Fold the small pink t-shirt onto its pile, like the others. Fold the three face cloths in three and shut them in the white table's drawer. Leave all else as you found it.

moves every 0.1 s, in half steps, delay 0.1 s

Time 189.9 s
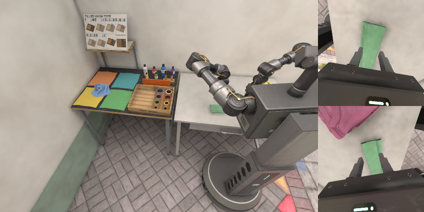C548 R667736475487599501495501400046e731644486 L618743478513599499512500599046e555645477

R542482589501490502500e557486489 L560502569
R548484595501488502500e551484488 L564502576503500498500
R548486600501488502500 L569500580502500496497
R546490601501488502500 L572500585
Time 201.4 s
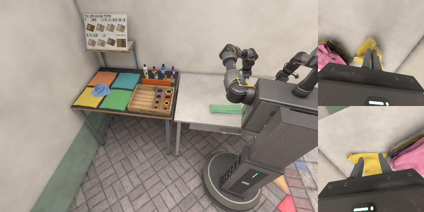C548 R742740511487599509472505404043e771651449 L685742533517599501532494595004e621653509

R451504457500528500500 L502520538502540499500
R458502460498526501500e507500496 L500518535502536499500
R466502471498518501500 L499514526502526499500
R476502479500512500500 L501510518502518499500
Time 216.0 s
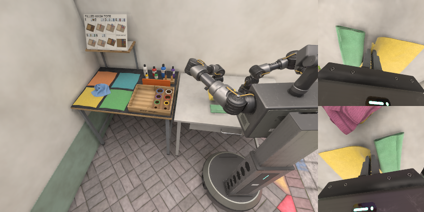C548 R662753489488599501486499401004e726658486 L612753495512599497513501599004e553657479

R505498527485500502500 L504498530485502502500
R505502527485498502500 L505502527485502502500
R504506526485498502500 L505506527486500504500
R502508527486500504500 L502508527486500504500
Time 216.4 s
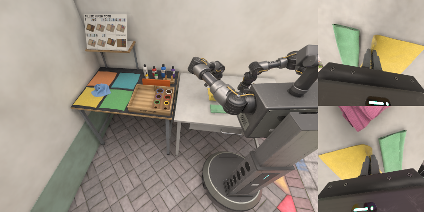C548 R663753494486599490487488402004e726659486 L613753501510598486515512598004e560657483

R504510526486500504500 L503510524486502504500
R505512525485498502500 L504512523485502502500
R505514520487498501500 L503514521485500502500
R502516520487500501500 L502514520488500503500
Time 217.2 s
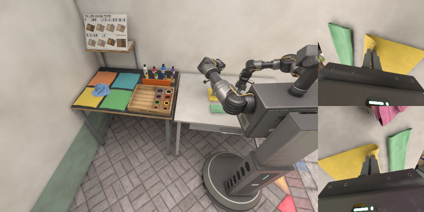C548 R664759503483594471488469406004e718666486 L614759510507594467516531594004e580663488

R501516509494498501500 L501516509492500502500
R501514506494498501500 L501514506494500501500
R500512504494500501500 L503512505496500500500
R501510502 L502508503496500500500
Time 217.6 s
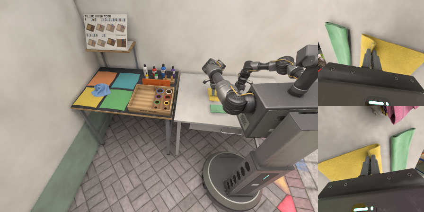C548 R665762505483593466489464407004e713669485 L614762512506593463515536592004e587666488

hold
R500500500 L499502498
hold
hold
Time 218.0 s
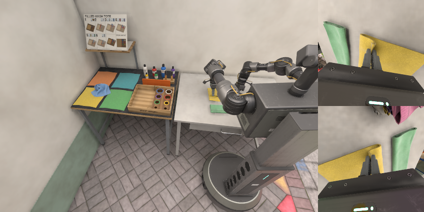C548 R665763505482592466489464408004e712669485 L614763512506592462515537592004e589667488

hold
R500500500502500499510 L501500502504500500510
R501500502506500499512 L499500503508500498512
R500500504511500498500 L499500505511500498500
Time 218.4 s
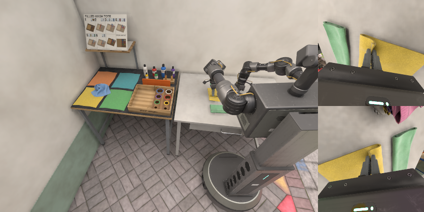C548 R665763505483593467489465407015e713669485 L615763513506593464515535592005e586667488

R501500506515500498512 L501498506513500499516
R503500510517502497500 L502498508515500498500
R502498511517502497512 L502498511517498497512
R500498512515500498500 L502498511517498497500
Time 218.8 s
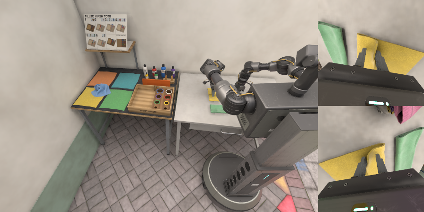C548 R665763507484596477488475404035e718668486 L615763514508596473516526595035e579665487

R501496513515500498506 L501498513517498497506
R504496514515502498500 L501498513517500497500
R504496514515502498500 L504498514515500498500
R503498512515502498500 L504496514515500498500
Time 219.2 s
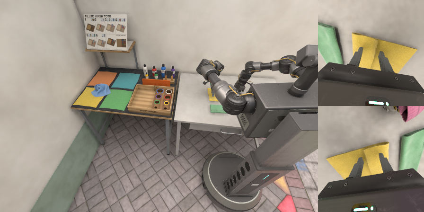C548 R665763510486598488487486402046e720666486 L615763517510598485515514598046e573664486

R501496513515500498500 L505494516514498496500
R502496515513500499500 L502494515512498497500
R502494515512500497500 L502494515511500498500
R503492512511500498500e503486501 L503492512509500499500
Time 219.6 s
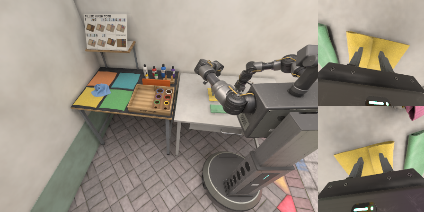C548 R666762513487599498486496401046e722665486 L616762520511599494514504599046e569663485

R502490511506500499500e499484498 L501490509506500499500
R502482508 L501482506504500500500
R499476503 L500476504
R501474502 L499474503
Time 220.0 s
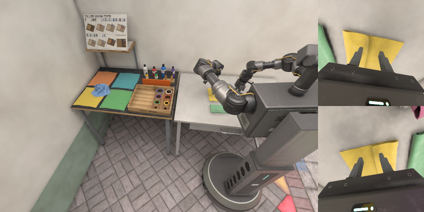C548 R666759515488599502486500401046e722661486 L616759522512599498515500599046e568661485

R501476502 L498476501
R500484500 L500486500
hold
hold
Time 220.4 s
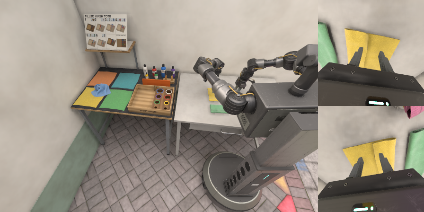C548 R666755515488599502486500401046e722659486 L616755522512599499514500599046e568659485

hold
R502502508 L501502509
R504504519498500501497 L501502518497500499497
R507508531 L501506532
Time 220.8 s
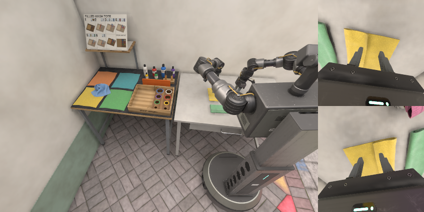C548 R666755517488599501486499401046e722660486 L616755524512599498515501599046e569659486

R509512542497500499500 L499510545496500500500
R509514550496500500500 L499514552
R511514557496500500496 L499516557497500502496
R511518554496500500500 L500518554495500503500
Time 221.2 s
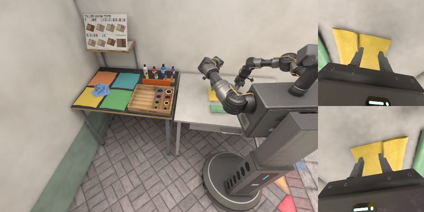C548 R668758527487599498486496401039e715663486 L615758534512599494515504599039e581663488

R510518548496500500500 L501518548494500501500
R508518537 L499518538e579536499
R504516526498500501500 L499516526
R500514512 L499514514
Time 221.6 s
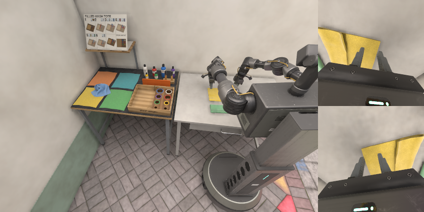C548 R670762535487599495486493401039e703670483 L615762542511599491515507599039e598670488

R498514504 L500514504500500500500
R500518500500500500500 L500518500498500501500
R501518502 L501518502
R500518500 L501518502
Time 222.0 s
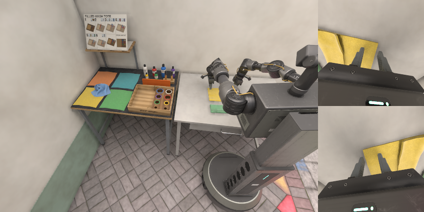C548 R670765535487599494486493401039e700674482 L616765543511599490515508599039e602675487

R500516500 L498516501
R500512500 L499512498
R500510500500500500500 L501510497
R499508498 L500508500
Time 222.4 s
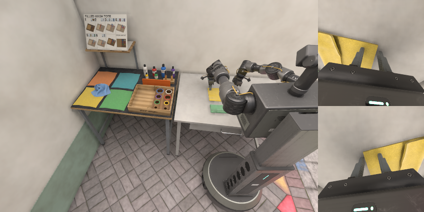C548 R670768535486599494486493401039e699677481 L615768543511599491515508599039e603677487

R500506500 L500506500
R500504500 L500504500
hold
hold
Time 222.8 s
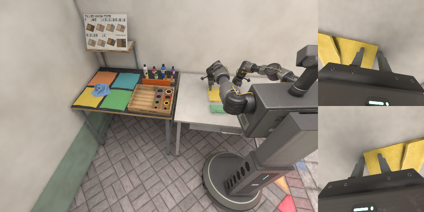C548 R670769535487599495486493401039e698677481 L615769543511599491515508599039e604678486

hold
R501502497500500500493 L501502497500500500493
R499502494500500500490 L500502496500500500487
R500502493500500500490 L499502491
R499502491500500500490 L499502491500500500483
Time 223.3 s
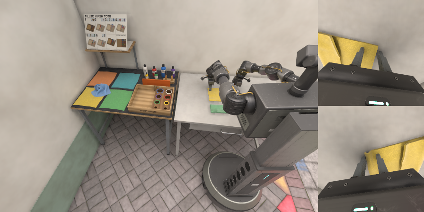C548 R669769534487599495486493401027e700676481 L615769542511599491515508599030e602677487

R499502491 L498502492
R498502492498500501494 L498502492500500500494
R499502491 L498502492
R500504493500500500495 L498504492497500499495
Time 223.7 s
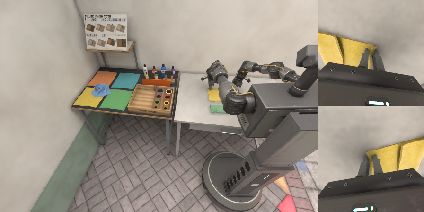C548 R669769533486599494486492401013e702675482 L615769540511599491515507599014e598675487

R500504493 L499502494
R500504493 L500502493500500500497
R499504494
L499502498500500500503
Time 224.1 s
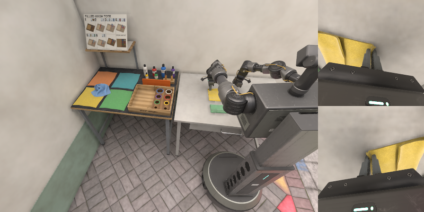C548 R669769532486599495486493401008e704674483 L615769539511599491515508599005e596674488

hold
hold
R500500500 L500500500
hold
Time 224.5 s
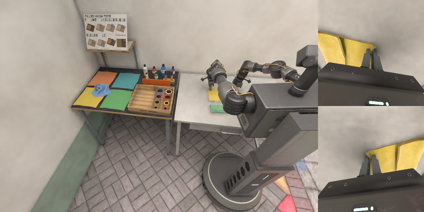C548 R669769531486599495486493401008e704674483 L615769539511599490515508599007e597674488

R500502500
hold
hold
L500502500500500500495
hold
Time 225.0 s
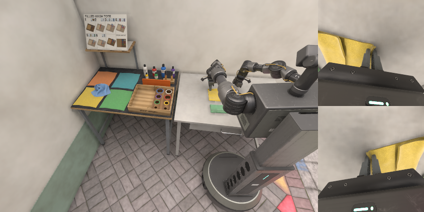C548 R669768531486599494486493401008e704674483 L615769539511599490515508599007e597674488

hold
hold
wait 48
R500496500 L500496500
R499490498499500498500 L500490500
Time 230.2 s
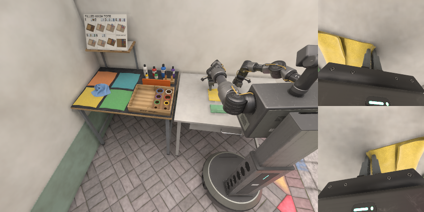C548 R669768531486599494486492401007e705674483 L615768539511599490515508599004e596674488

R500482496502500499495 L498482497502500499500
R498476492 L499474491503500498500
R500468488504500500500 L497468488506500499500
R497464483506500499500 L498464485506500499500
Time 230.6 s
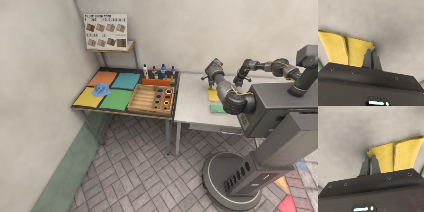C548 R669764530487599496486494401004e709669484 L615764538511599493515505599004e588669488

R498466480509502499500 L498468480508500498500
R498472480509500499500 L498472480509500499500
R498478480511500498500 L497478479509500499500
R497482479511500498500 L497480479511500498500
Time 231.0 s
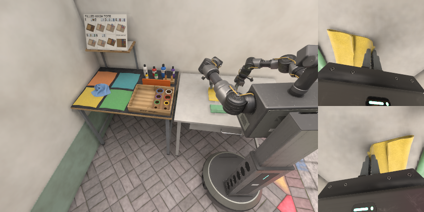C548 R668757526488599503486501401004e718664486 L614758534512599499514499599004e576663487

R496486474511502498500 L496486474512498497500
R495486473511502498500 L497486472512498497500
R497488472512500497500 L497488472512500497500
R497490472512500497500 L495490473512500497500
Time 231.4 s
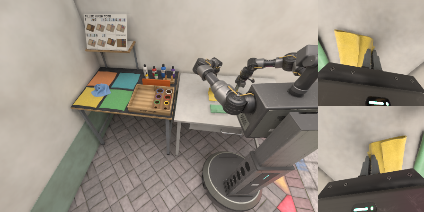C548 R667755521489599511485509402004e724661486 L613755528513599508513491599004e564661484

R497494472513500499500 L495492473512500497500
R495496473513502499500 L495494473512500497500
R496500474512502497500 L496500474511500498500
R496502474511500498500 L496504474511500498500
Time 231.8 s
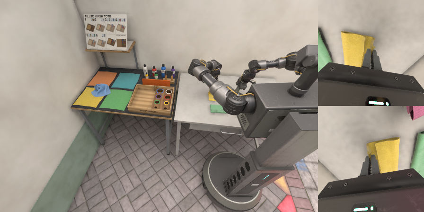C548 R667754515491597520484519403004e726660486 L613754522515598516513482597004e556661481

R495506473511500498500 L496508474511498498500
R498508473511500498500e496500500 L495510473512498497500
R496512474511500498500e489498502 L498510473511500498500
R497512476511500498500e490504499 L496512474511500498500
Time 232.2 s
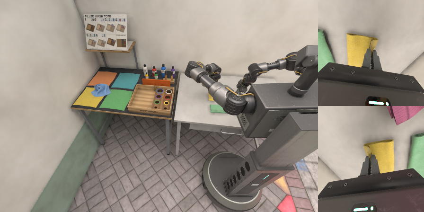C548 R666755509492596527485526405004e726660486 L612755517516596524512474596004e550663478

R496512477508502498500 L498514478508500498500
R497516479508500498500 L497516479508500498500
R496518481508500498500 L496516481509500499500
R498518480506500499500 L496520481507500500500
